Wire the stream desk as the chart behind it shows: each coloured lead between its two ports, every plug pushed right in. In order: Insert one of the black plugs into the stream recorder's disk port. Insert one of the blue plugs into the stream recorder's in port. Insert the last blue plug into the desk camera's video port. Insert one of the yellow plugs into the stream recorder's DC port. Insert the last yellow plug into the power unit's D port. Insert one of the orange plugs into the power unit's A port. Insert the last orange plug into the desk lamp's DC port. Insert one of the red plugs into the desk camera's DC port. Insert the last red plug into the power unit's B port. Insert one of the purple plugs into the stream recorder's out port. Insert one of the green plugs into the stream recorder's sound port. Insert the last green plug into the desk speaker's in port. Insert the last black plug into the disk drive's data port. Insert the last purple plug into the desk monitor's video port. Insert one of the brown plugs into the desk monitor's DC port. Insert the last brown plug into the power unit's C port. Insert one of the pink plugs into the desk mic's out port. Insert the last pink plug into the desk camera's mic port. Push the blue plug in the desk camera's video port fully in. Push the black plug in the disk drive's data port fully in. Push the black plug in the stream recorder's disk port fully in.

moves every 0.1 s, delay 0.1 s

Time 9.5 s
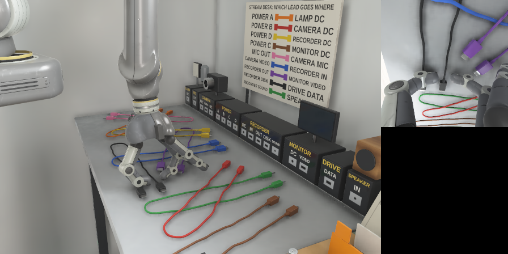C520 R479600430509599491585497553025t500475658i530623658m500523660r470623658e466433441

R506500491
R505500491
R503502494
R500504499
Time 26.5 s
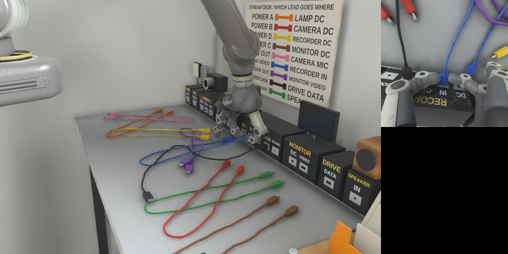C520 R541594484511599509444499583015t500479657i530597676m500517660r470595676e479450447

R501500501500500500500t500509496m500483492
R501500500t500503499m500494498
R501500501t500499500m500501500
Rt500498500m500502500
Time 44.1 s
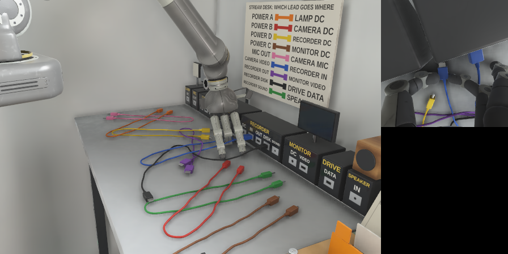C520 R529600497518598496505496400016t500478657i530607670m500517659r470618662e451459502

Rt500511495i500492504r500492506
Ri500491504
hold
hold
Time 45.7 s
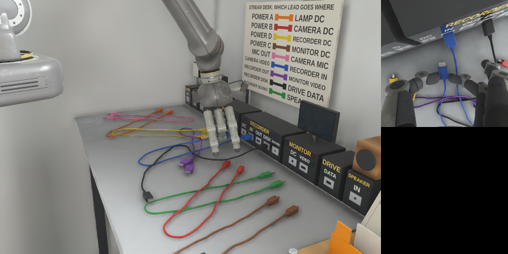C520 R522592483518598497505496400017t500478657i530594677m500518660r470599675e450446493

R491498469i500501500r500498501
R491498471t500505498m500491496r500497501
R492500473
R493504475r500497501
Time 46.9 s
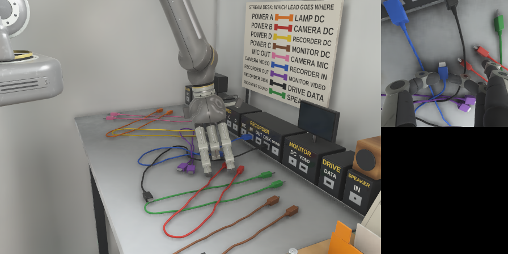C520 R517598465518598493505492400016t500478658i530594676m500517660r470598675e458444483

Rt500494500i500523487m500509500r500524485
Rt500493500i500519488m500510500r500522485
Rt500493500i500513490m500509501r500515488
Rt500494502i500508493r500508493
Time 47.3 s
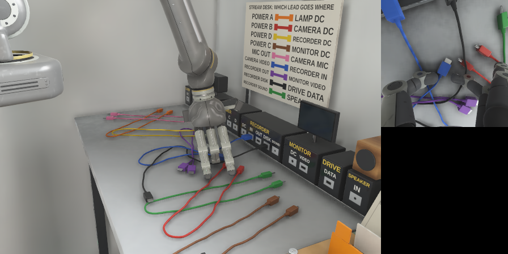C520 R517600464518598496505495400030t500473657i530619662m500526660r470621660e461444479

Rt500495502m500504501r500505495
Rr500504496
R500498500i500505496r500502498
R500493501t500501501m500498500r500502498
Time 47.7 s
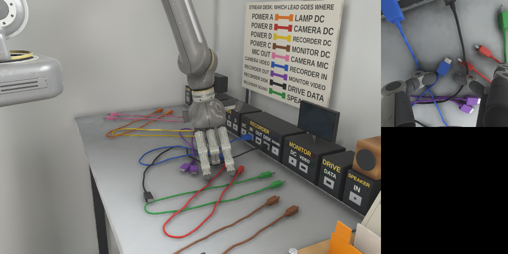C520 R517600464518598497505496400036t500469658i530621661m500529660r470623659e462443476

R499483501t500504499i500503497m500496498r500501499
R497475500t500509497i500498502m500489496r500498502
R495476500t500503500i500501499m500498500r500502498
R495483500t500502499i500499501m500496499r500502498
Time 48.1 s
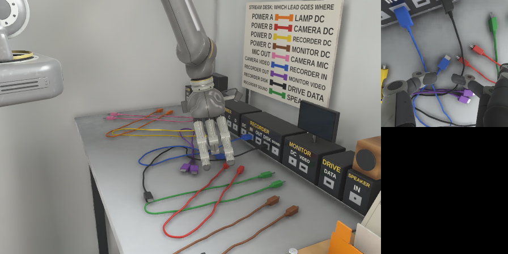C520 R516592464518598497505496400026t500474657i530623659m500523658r470621661e457439478

R498492500t500498501i500502498m500503502r500504496
R500498499r500505496
hold
Rr500504496
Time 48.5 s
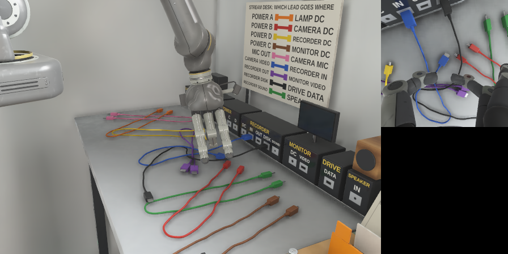C520 R515589464518598497505496400028t500473658i530624657m500524660r470624658e453436479

R499500500500499500500r500501499
R499500500500493501500
R498500499500486501500
R497499498499476502500
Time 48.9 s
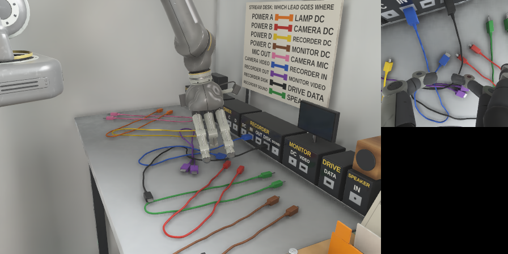C520 R514589464517598498512496401029t500473657i530625657m500525660r470625657e454435477

R496499497499467504500
R497499498499463504500
R498499498498462503500
R497499498498462503500
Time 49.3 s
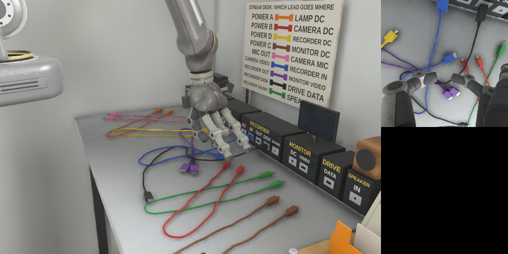C520 R513588463511599504566495425029t500473657i530625657m500525660r470625657e459432465

R497499499497462504500
R499499498497462503500
R500499499497462502500
R501499499496463501500
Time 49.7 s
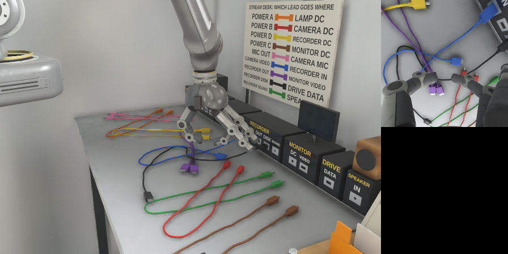C520 R512588463505600504595496469029t500473657i530625657m500525660r470625657e461432460

R502499500496463500500
R504499502496462500500
R506499501496462500500
R507499502496463499500
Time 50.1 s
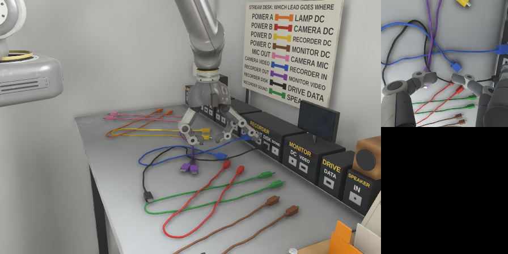C520 R513588463504600500596496529029t500473657i530625657m500525660r470625657e462432457

R509499503496463498500
R510499504497462498500
R511500504498462497500
R512500504498463496500
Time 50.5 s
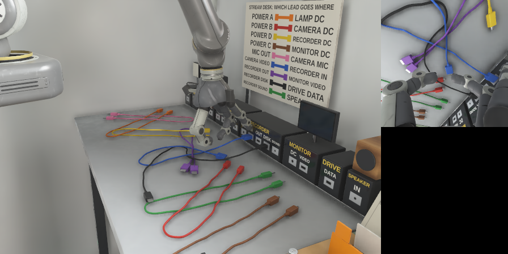C520 R517587464507600498563497578029t500473657i530625657m500525660r470625657e463433454

R512501505498465497500
R509503504499474498500
R506505501500484498500
R502503500500493498500
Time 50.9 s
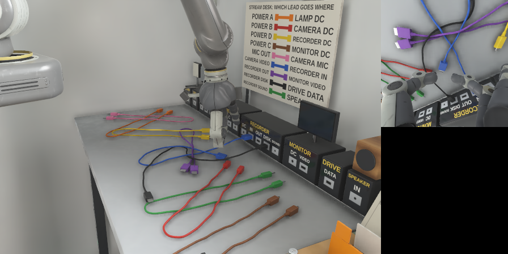C520 R522589466512599501518497598029t500473657i530625657m500525660r470625657e467435448

R500500501500498499500
hold
R500500500
R499501499501501501500
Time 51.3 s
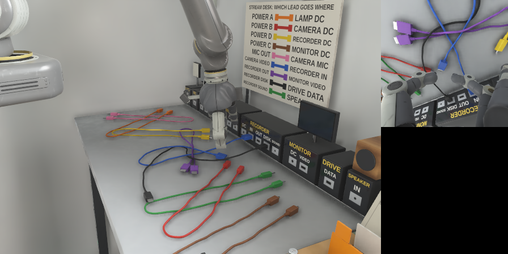C520 R523589466513599501516497599029t500473657i530625657m500525660r470625657e467435449

R499505499502501505500
R499510499504501509500
R499515499506500512500
R497517499507500513500
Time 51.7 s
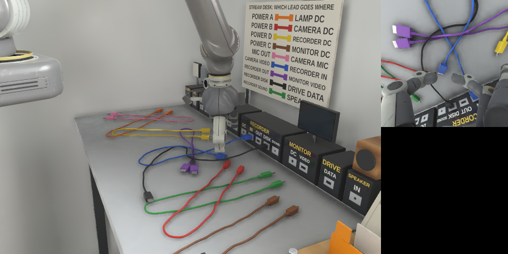C520 R522593466501600506517494598029t500473657i530625657m500525660r470625657e473440440

R497516501506501509500
R497514502503501505500
R498510501
R498506501
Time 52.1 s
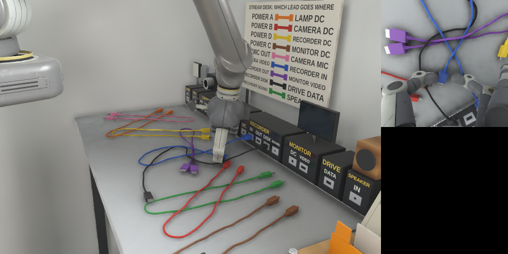C520 R520598467491599511519491598029t500473657i530625657m500525660r470625657e478447435

hold
hold
Rt500500501
Rt500505500m500495500
hold
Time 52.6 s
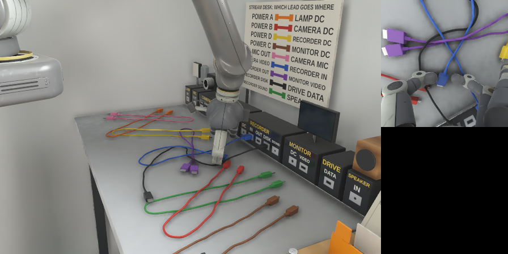C520 R520599467491599511519490598028t500473658i530625657m500524660r470625657e478448435

Rt500505500
Rm500495500
Rt500503500m500495500
Rt500501499i500498502m500494498r500498502
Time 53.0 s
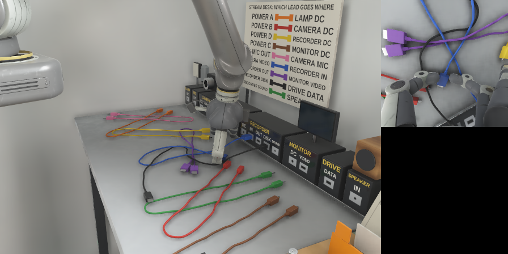C520 R520599467491599511519490598019t500477658i530625657m500520660r470625657e478448435

Rt500506496i500493506m500489494r500494505
Rt500510495m500484491r500493506
Ri500492506m500485492r500493506
Ri500492506r500492506
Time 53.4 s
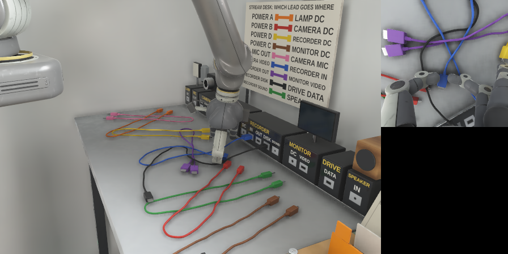C520 R520599467491599511519490598015t500478657i530618663m500517659r470619662e478448435

Ri500492506m500485493r500492506
Rt500510495i500492505r500492506
Ri500492505r500492505
Rt500511495i500492505m500483492r500493504
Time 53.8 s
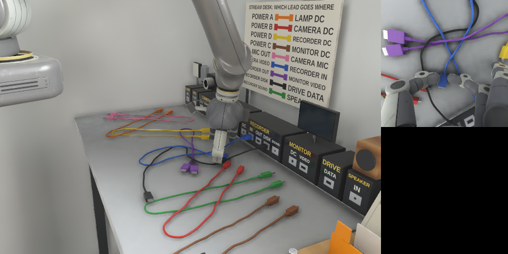C520 R520599467491599511519490598015t500478658i530609669m500517659r470611668e478448435

Ri500492505r500497502
Ri500492505m500483491r500495503
Rr500495503
R500500500r500497502
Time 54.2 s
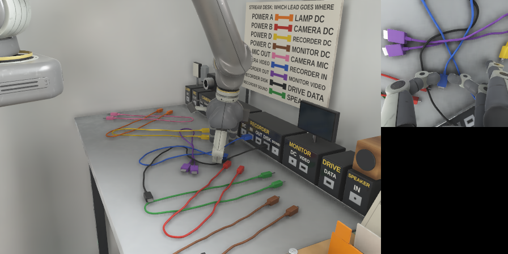C520 R520599467491599511519490598015t500478658i530600675m500517660r470603673e478448435

R500499500i500499500r500498501
R500495500e497495502
R500489500t500511495r500499500e495492502
R500484500t500510495i500498501m500485492r500499500e492489500
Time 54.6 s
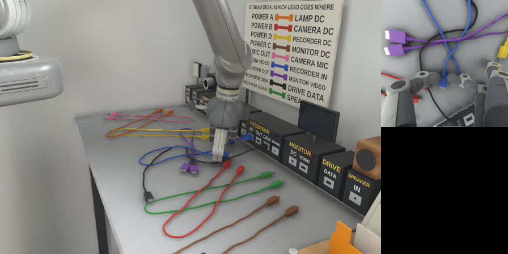C520 R520597467491599511519490598014t500479658i530598675m500516660r470601674e477446435

R500479501t500507497i500496502m500490496r500498501e490486499
R498477508500498499500t500506497m500492496r500496502e488484503
R495477519500495498500i500498501
R491480530499493498500i500499500m500492496r500498501
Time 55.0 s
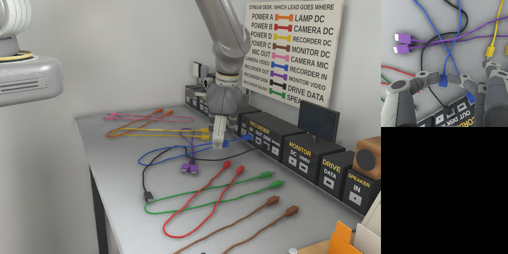C520 R519587471493599511515490598014t500479658i530595677m500516660r470598675e472439437

R490484537499491498500r500499500
R489487541499490497500
R489487542499490497500
R488487544499490497500r500497501
